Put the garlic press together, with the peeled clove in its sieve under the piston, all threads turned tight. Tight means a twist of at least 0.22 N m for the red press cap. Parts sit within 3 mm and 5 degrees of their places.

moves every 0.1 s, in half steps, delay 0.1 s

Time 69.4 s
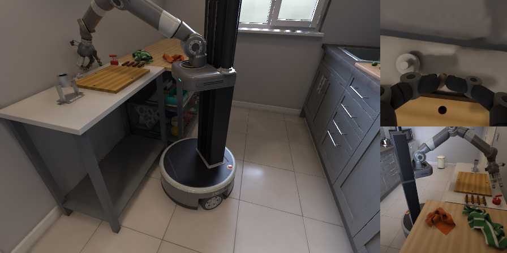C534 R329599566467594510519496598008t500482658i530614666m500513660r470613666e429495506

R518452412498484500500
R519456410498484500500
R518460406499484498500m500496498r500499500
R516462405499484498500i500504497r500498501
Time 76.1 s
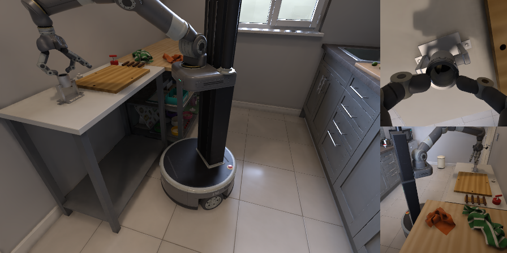C534 R346580482500600501566499576034t500470658i530625657m500528660r470624657e443498470

R500508500
R500504500
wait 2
R500502500t500492501m500508501
R500500500t500491501m500509501
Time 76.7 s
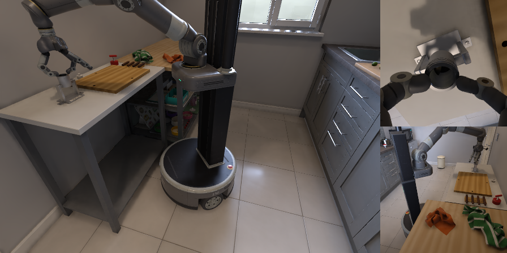C534 R346581482500600500566500575035t500470658i530625657m500528660r470624657e443498470

R500498500t500490501m500510501
R500500500t500492501m500504500
R500504500t500496500m500500499
R500504500t500501500m500498500
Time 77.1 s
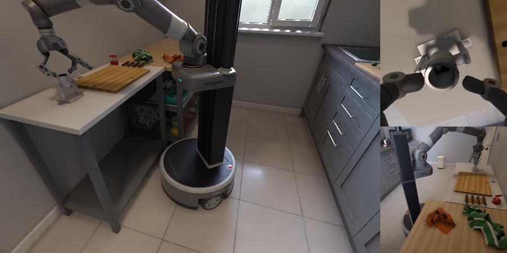C534 R346582482500600500566500575053t500460658i530625657m500536660r470624657e443498470

R500502500t500503500m500498500
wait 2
Rt500505500m500495500
hold
Rm500495500
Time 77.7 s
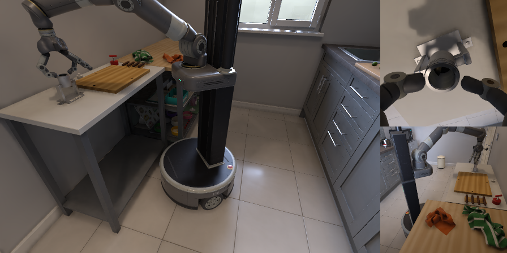C534 R346582482500600500566500575045t500464658i530625657m500532660r470624657e443499470

Rt500498500m500495500
Rt500499500m500498499
Rt500502499i500497502m500495498r500497503
Rt500505498i500493506m500492496r500493506
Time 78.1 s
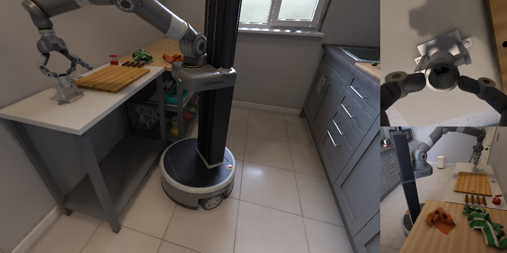C534 R346582482500600500566500575043t500463659i530625657m500529660r470624657e443499470

Rt500506498i500493506m500491496
Ri500492506m500490496r500492506
Rt500507497i500492506r500492506
R500492500i500492506r500492506
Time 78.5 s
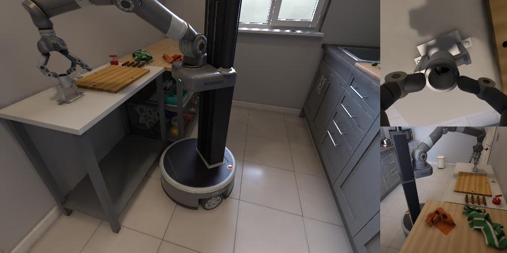C534 R346582482500600500566500575042t500464659i530616664m500529660r470616664e443499470

R500478500i500492505r500492505
R500466500i500492505r500492505
R500464500i500492505r500492505
R500464502i500492505r500492505
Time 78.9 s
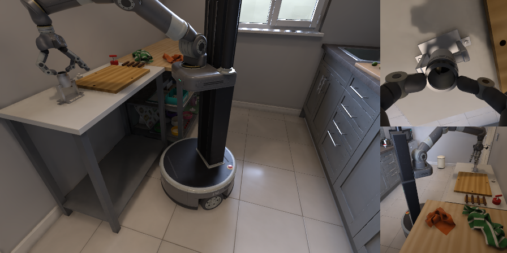C534 R346577482500600500566500575040t500464658i530606671m500528660r470606671e443497471

R500464502
R500466500
R500470500
R503478503493500504500
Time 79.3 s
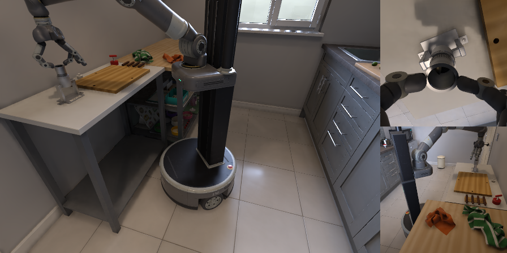C534 R346569482500600500566500575040t500465658i530600675m500528660r470600675e444495473

R508488510482500514500e536462504
R513496513477500521500
R515500514474500523500
hold
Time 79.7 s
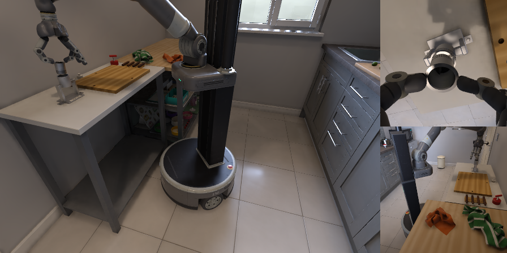C534 R347567484489598487565518574040t500465658i530599675m500528660r470600675e453485476

R497498497508500494500
R487500485523500481500
R486504482528500476500
R490502491521500482500
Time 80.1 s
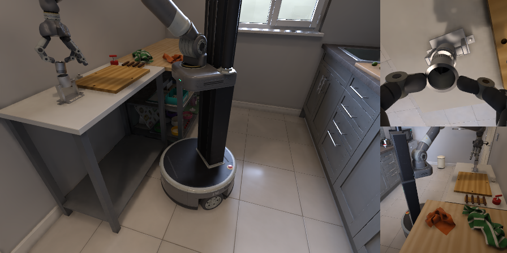C534 R347567483494600493566509575040t500465658i530599675m500528660r470600675e446492473

R495500497510500492500
hold
hold
hold
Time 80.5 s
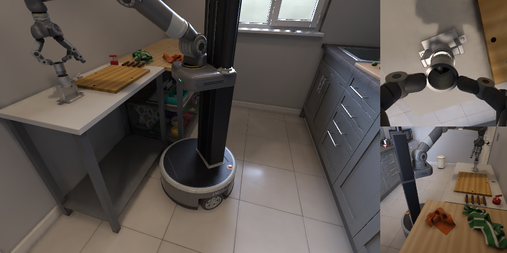C534 R346567482500600501566499575040t500465658i530599675m500528660r470600675e444495473

R505500505490500508500
R510498511482500514500
R511496513479500518500
R508498510484500515500
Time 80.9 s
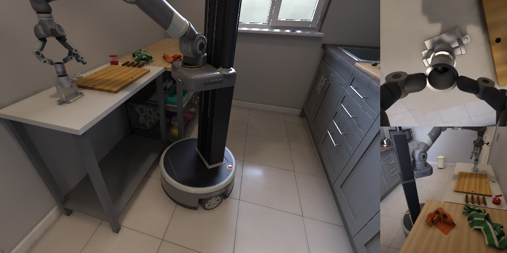C534 R347567483493599492565511575040t500465658i530599675m500528660r470600675e450488474

R502500500498500501500
R494498492513500489500
R488502489520500484500
R490504489518500484500
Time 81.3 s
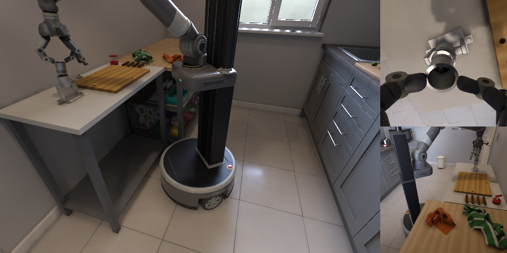C534 R347567483494600493565509575040t500465658i530599675m500528660r470600675e447491473

R495500495511500490500
hold
hold
hold
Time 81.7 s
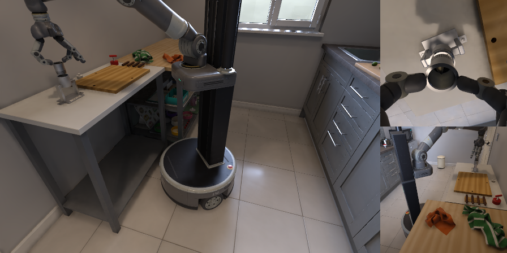C534 R346567482500600500566500575040t500465658i530599675m500528660r470600675e444494473

R500508498
R502514499
R502514499
R500510500
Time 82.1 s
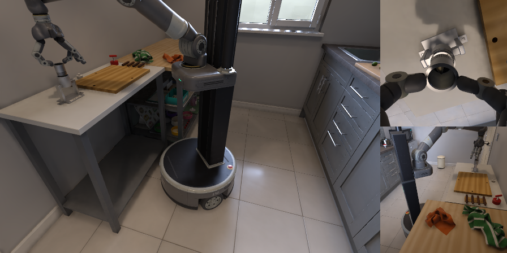C534 R346569482500600500566500575040t500465658i530599675m500528660r470600675e444495472

hold
hold
hold
R500510500
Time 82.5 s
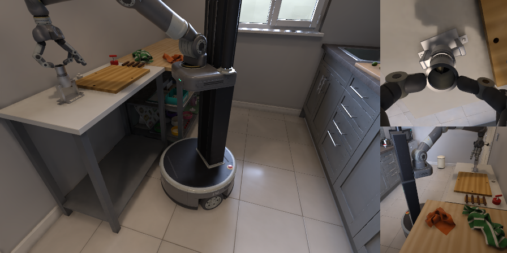C534 R346570482500600500566500575040t500465658i530599675m500528660r470600675e444495472

R500522500
R500528500
R500528502
R500528500
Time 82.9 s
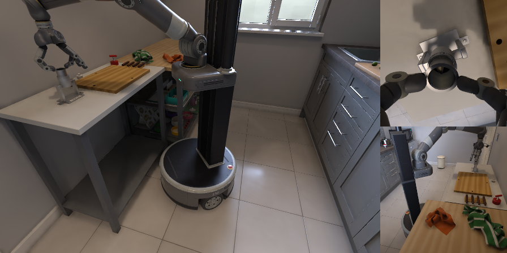C534 R346576482500600500566500575040t500465658i530599675m500528660r470600675e443497471

R500526500
R500520500
R500512500
R500508500
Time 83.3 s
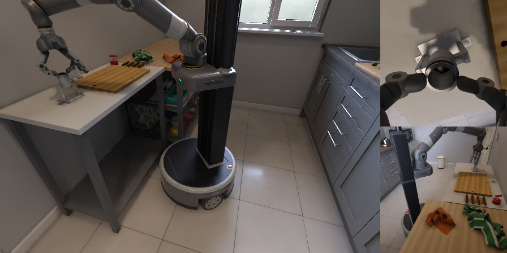C534 R346581482500600500566500575040t500465658i530599675m500528660r470600675e443498470

R500506500
hold
hold
hold
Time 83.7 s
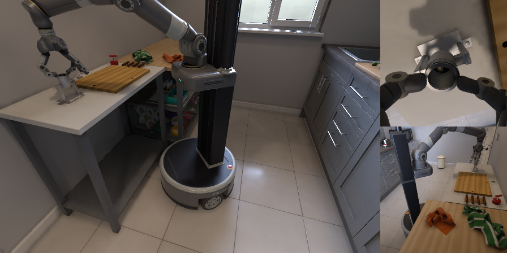C534 R346582482500600500566500575040t500465658i530599675m500528660r470600675e443498470

Rt500503499m500495498
Rt500501500m500499500
Rt500499502m500502500
Rt500497505m500503500
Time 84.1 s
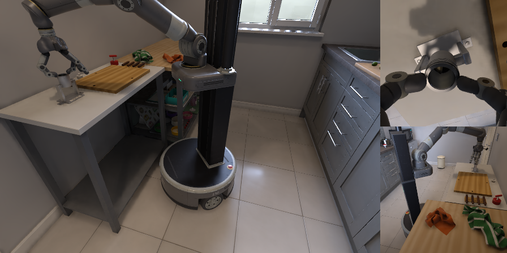C534 R346582482500600500566500575041t500464659i530599675m500528660r470600675e443498470

Rm500503500
hold
R500504500t500499500i500505497m500504500r500505497
Rt500501497i500514491m500504501r500514491
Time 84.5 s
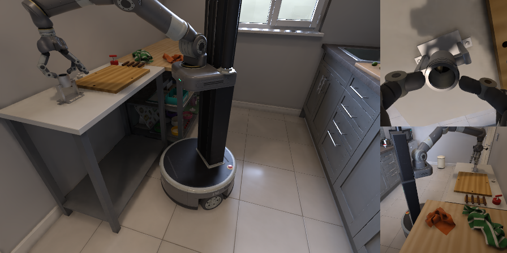C534 R346582482500600500566500575047t500462663i530600674m500532660r470600674e443498470

Ri500515491r500514491
Ri500513491m500502501r500513491
R500494500i500509494m500501501r500509493
R500486500501496502500i500508494r500509493
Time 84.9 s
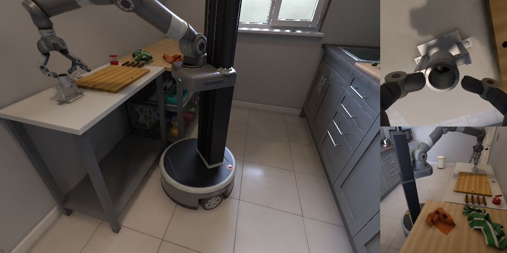C534 R346581482500600500566500575049t500463660i530616664m500535661r470616664e443498470

R500482500506488508500i500507494r500507494
R500488498511480513500t500499500i500505496r500506495
R500494498512474517500i500504496
R500496498515466522500
